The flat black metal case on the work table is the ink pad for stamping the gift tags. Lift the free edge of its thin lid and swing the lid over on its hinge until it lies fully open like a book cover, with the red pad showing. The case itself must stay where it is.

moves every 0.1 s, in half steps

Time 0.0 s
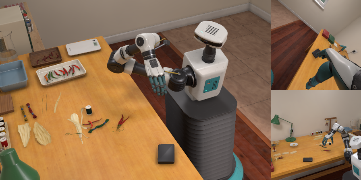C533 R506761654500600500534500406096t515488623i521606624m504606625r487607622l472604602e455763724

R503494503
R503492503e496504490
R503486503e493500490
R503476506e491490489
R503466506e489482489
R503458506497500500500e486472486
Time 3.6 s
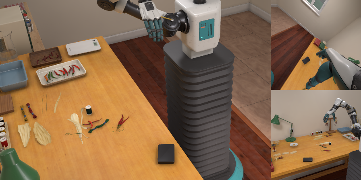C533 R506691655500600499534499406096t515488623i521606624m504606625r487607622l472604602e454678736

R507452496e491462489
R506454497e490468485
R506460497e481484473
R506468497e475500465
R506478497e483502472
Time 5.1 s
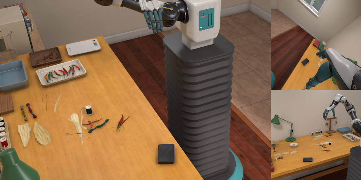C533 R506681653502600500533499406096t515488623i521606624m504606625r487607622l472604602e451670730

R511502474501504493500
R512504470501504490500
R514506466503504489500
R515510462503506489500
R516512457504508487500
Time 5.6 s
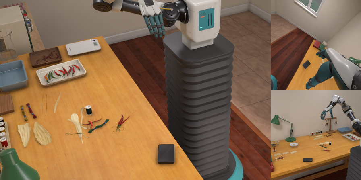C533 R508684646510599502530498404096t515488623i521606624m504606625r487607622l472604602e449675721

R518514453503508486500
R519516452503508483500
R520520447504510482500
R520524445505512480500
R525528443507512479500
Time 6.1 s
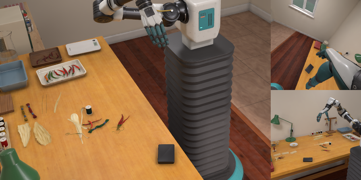C533 R512688636523597504523498403096t515488623i521606624m504606625r487607622l472604602e448685708

R529534442508514477500e506566433
R530538440510516476500e512562442
R532544439511518474500e516574438
R533548440511518474500e523578439
R535554439514518474500e528584443
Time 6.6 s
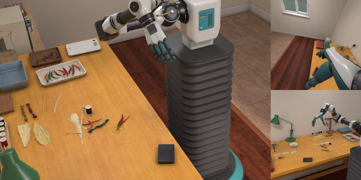C533 R519700621545589508509504400096t515488623i521606624m504606625r487607622l472604602e451703692

R536558440515520473500e530586449
R540564441518522470500e536588454
R542572446519524471500
R543578450521526470500
R547584454522528471500
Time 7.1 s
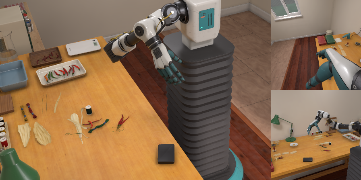C533 R529716608566574510494519402096t515488623i521606624m504606625r487607622l472604602e461725681

R546586456524528473500
R539576457518526479500
R528564454508522489500
R519554452501520499500
R519550454501518504500
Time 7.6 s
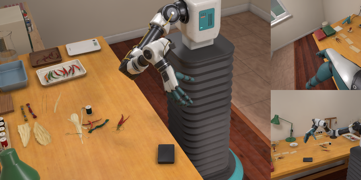C533 R537734596578563504478533408096t515488623i521606624m504606625r487607622l472604602e478747676

R523550459503518506500
R531552466506518506500
R536554474507518507500
R544552484510516507500
R548552491511516508500
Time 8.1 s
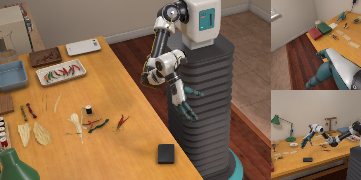C533 R544747588575566496464537414096t515488623i521606624m504606625r487607622l472604602e502760672

R547554495514518511500
R537554499513522515500
R521554504513526518500
R507552510512526520500
R502550516513526521500
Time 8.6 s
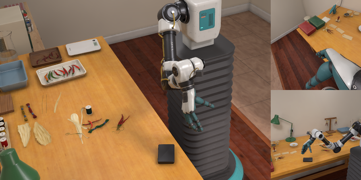C533 R551762587565575491445540427096t515488623i521606624m504606625r487607622l472604602e525766673

R499546518513526521500
R492542523512528522500
R476540524507530524500
R459536525505532527500
R448534525503532528500
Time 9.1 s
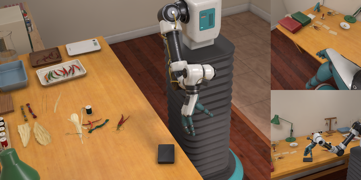C533 R547772591550586485425534444096t515488623i521606624m504606625r487607622l472604602e536770679

R447528526502532527500
R448524528502530527500
R452520529500526525500
R458514529500524525500
R464510529500522523500
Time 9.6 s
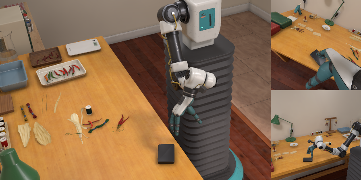C533 R533779597525594477408516465096t515488623i521606624m504606625r487607622l472604602e537774684

R468506527499520521500
R471506524499518518500
R476502522500514517500
R480500520499512516500
R483500517499510513500
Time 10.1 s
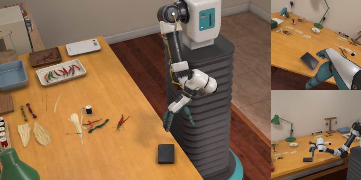C533 R525781602506596474402500479096t515488623i521606624m504606625r487607622l472604602e537776688

R487498516499508510500
R490498513500506508500
R494498509500504506500
R497498506
hold
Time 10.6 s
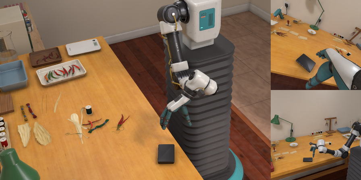C533 R522782604497596473401493485096t515488623i521606624m504606625r487607622l472604602e537777690

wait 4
R503494503
R504492504
hold
hold
hold
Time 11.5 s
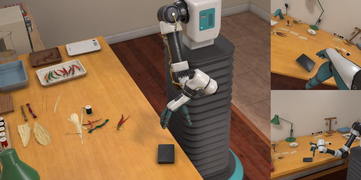C533 R522781605497596473401493485096t515488623i521606624m504606625r487607622l472604602e538777690

R476514482t500501500i500499500r500499500
R453532460499502501500m500499500
R441548451
R450550457
R461552468500502500500
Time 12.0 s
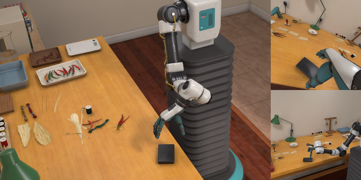C533 R513790596497596473401493486096t515489623i521605624m504606625r487606622l472604602e529776687

R470552476
R481556485499502501500
R487560490499502501500
R494556497
R499548501
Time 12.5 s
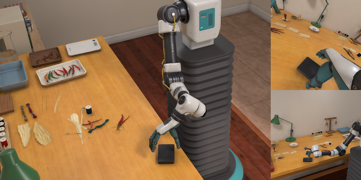C533 R508804592496596473401492487096t515489623i521605624m504606625r487606622l472604602e526776687

R501536501
R501528501
R501520501
R501514504
R501508504
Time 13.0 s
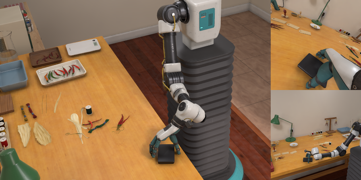C533 R508811592496596473401492487096t515489623i521605624m504606625r487606622l472604602e526777688

R501506504
R501506501501500501500
Rt499500500
hold
R503504503
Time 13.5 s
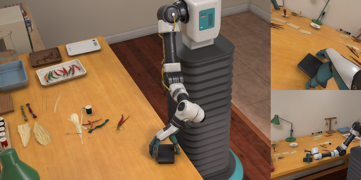C533 R508811592497596473401493487096t515488623i521605624m504606625r487606622l472604602e525777688

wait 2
R506498503501500499500t499510502i500493501m500494500r500494500l500496502
R509492503503500494500t500517502i500484501m500488500r500488500l500491505
Rm500488500r500488500
R504492501500500497500t500512500i500490500m500488500r500488500l501494503
Rt499500500i500499500m500499500r500494500l501493503
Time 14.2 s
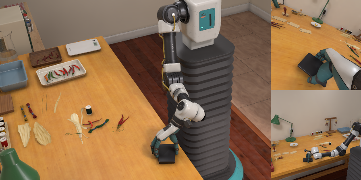C533 R509811592500597474401497487074t515503625i521591625m504593625r488593622l472596607e525777687

Rt500505501i500496501m500501500
Rt501511501i500494501m500501500r500499500
Rt502513501i500493501
Rt501512500i499492500m500497500r500498500l500499500
R499494501500500497500i499490500
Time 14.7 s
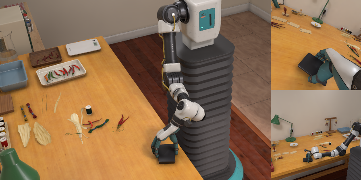C533 R509811592500597474401497487071t515505625i521592626m504592625r488589622l473590609e525777687

R497494503498500493500
R497492503498500487500i500489500m500498500r500498500l500499500
R497492503498500484500t501511500
R497490503498500484500
R500492503498500490500t501513500r500498500l500499500
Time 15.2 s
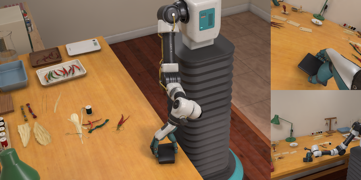C533 R508810592508596473401505487070t515505625i521590625m504590625r488587622l473588609e521776687

hold
R501496501
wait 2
Rt501506500i500495500r500499500
Rt499500500i500500501m500499500r500501500
Rt500498500i500502500m500502500r500503500
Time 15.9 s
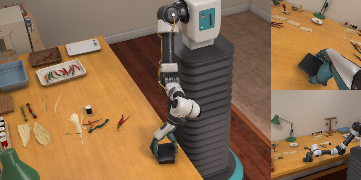C533 R508809592511596473401508487072t515504625i521592626m504590625r488587622l473587609e521776688

Rt500496500i500504500m500505500r500505500l500502500
Rt500492500i500508500m500510500r500513500l500510497
Rt500491500r500512499l500510497
Rt500494500r500511499l500509496
Rr500507499
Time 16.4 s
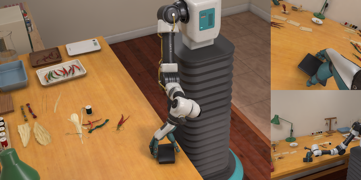C533 R508809592511596473401508487091t515494625i521600626m504599625r488600621l473597606e521776688

Rr500502500
R503498503500500503500r500498501
Rm500501500
R503498503500500506500
R504498501502500513500
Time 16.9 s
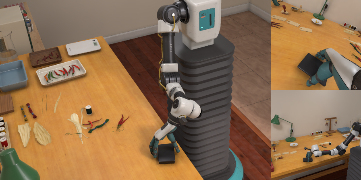C533 R508810592509596473401505487091t515494625i521600626m504600625r488601622l473597606e521776688

R506494500506502525500
R507490498509502534500
R506488500510502538500
R506490500509502539500
R506490500508502538500
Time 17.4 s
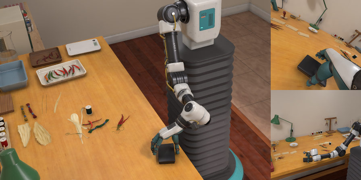C533 R508808592480596480403478488091t515494625i521600626m504600625r488600622l473597606e530775684

R501492501506502531500
R497492503
R494492503502500507500
R497490503499500507500
R500484503497500511500
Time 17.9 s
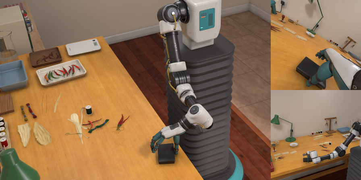C533 R507807592468593482407466488092t515494625i521600626m504600625r488600622l473597606e533773683

R504480504497500514500
R503478503499500510500
R500478503500500506500
R494474503500500500500
R490472504500500497500
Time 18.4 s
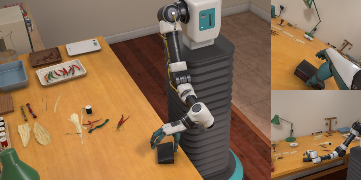C533 R507802592463591481409461488092t515494625i521600626m504600625r488600622l473597606e534773683

R485470504500500492500
R479472505501500490500
R480476503501500490500
Rl499503499
hold
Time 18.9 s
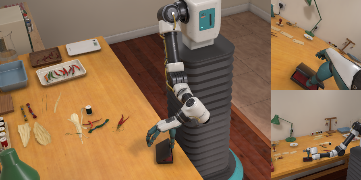C533 R503798592469593482406467488092t515494625i521600626m504600625r488600622l473598605e530773682

hold
R493492504498500493500t500504500i500495500m500494500r500495500l500495502
R487486504496498487500t500510500i500489500m500488500r500489500l500492504
R482484507496498485500m500488500r500489500
R485490507496498485500t500509499i500491499m500488500r500489500l500490502
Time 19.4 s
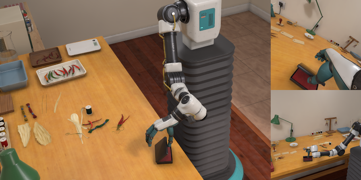C533 R501796592477595480404474488071t515503625i521590626m504589625r488590622l472592608e527774683

R483492506496498487500t500509500i500490500m500488500r500488500l500485501
R483494506496498487500t500510500i500489500m500488500r500488500
R480492506496500487500t500511500i500490500m500495500r500495500l500495500
R479494507494500486500t500509500i500495500m500496500r500495500l500499500
R476496507494500486500t500499500
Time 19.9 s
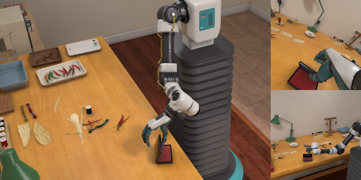C533 R497795593486596477402483488046t515516625i521577626m504577625r488578622l472579609e519775685

R475498509496498487500t500504499i500496499m500496499
R475498506496498487500t500502500i500498500m500499500r500499500
R475500506494500489500t500508499i500496500m500499500
R477500506493500487500t500501500i500501500m500501500
R477504506496500487500
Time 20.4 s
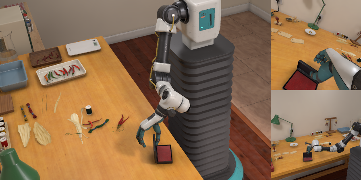C533 R491796594497596472401493488039t515520624i521573625m504575625r488576622l472578609e509775688

R480516506496500487500
R483530506496500487500
R486532506496500487500
R483522503494500486500
R483516503494500489500
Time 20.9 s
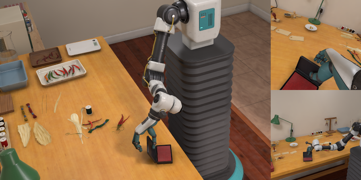C533 R486803594509594468401505487042t515519624i521575625m504575625r488576622l472578609e501774691

R483518506496500490500
R487522504
R490520504
R496514501
R496506501
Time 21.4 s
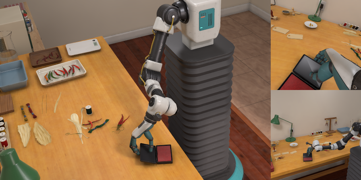C533 R484808595512594467401508487042t515519624i521575625m504575625r488576622l472578609e497774694

R493500502
R489498503
R492498503
hold
hold
hold
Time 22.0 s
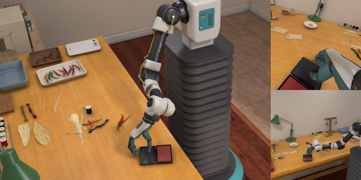C533 R482808595512594467401508487042t515519624i521575625m504575625r488576622l472578609e495773694

R501474501t500487500i500512500m500512500r500512500l500511500
R503452503t500475500i500524500m500519501r500520500l500521496
R511430503t500474499i500528499m500526500r500523500l500523493
R524428507m500520500r500517499l500514494
R541432509t500490498m500513499l500507496
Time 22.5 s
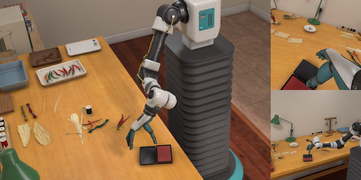C533 R484796596512594467401508487096t515492624i521605624m504603626r488601622l472603603e493772693

R557440513r500507500
R575442517r500505500
R585436519
R582438519
R572446517
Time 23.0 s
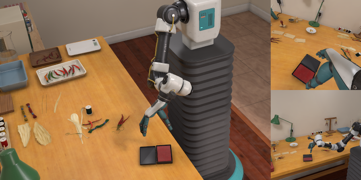C533 R502782600512594467401508487096t515488623i521605624m504606625r488607622l472602603e507775689

R554458513
R538470509
R523480508
R514488505
hold
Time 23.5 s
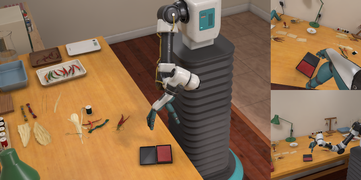C533 R509777602512594467401508487096t515488623i521605624m504606625r488607622l472602603e517775686

R504496501
hold
hold
hold
hold
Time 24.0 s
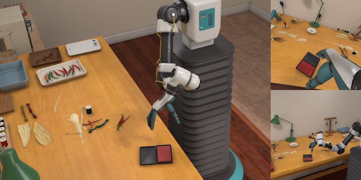C533 R509777601512594467401508487096t515488623i521605624m504606625r488607622l472603603e517775686

hold
hold
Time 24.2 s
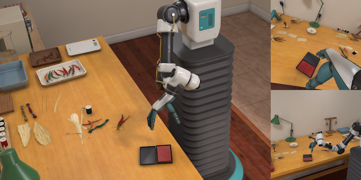C533 R509777601512594467401508487096t515488623i521605624m504606625r488607622l472603603e517775686

hold
hold
hold
hold
hold
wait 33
done
